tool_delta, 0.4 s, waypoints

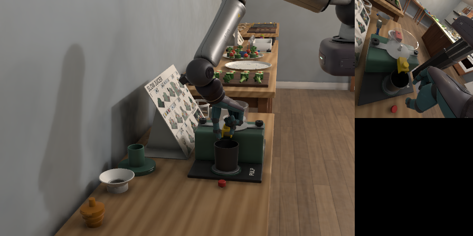R 134 440 1216, 0 100 0, 78 0 63, 24, tips 15 19 125, 15 74 125, 6 43 74, -10 40 66, -21 39 59. Base. Camera 603, -1 30 95, 100 3 0

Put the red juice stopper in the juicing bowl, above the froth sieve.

R480464602500501489501t500500500i500499500m500500500r500500499l499500500
